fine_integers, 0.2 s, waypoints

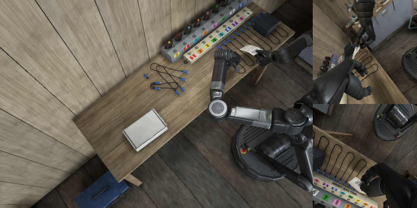R 462 -33 161, 94 0 -34, -34 0 -94, 0, tips 15 40 124, 23 52 125, 6 50 125, -10 42 56, -22 42 51. L 481 142 146, 0 0 -100, -8 100 0, 36, tips 15 -21 125, 23 -72 125, 6 -73 125, -10 -40 66, -22 -39 60. Base. Camera -3 852 1484, 37 -14 -92, -53 -84 -9
46210,-3265,16071,-14625,14632,-10232,0,1523,3966,12427,2315,5243,12509,638,4997,12544,-1037,4217,5601,-2189,4188,5099,48058,14170,14584,1291,-31373,-51,3640,1500,-2098,12461,2344,-7205,12531,611,-7271,12511,-1004,-3997,6607,-2161,-3910,5954,0,0,0

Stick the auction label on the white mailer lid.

46123,-3281,16113,-14630,14625,-10250,0,1609,4807,12146,2250,4927,12398,591,4586,12332,-1059,4242,5572,-2150,4185,5095,47966,14153,14632,1292,-31378,-43,3630,1517,-2080,12494,2393,-7174,12549,608,-7278,12508,-1063,-4001,6615,-2144,-3910,6008,35,3692,40
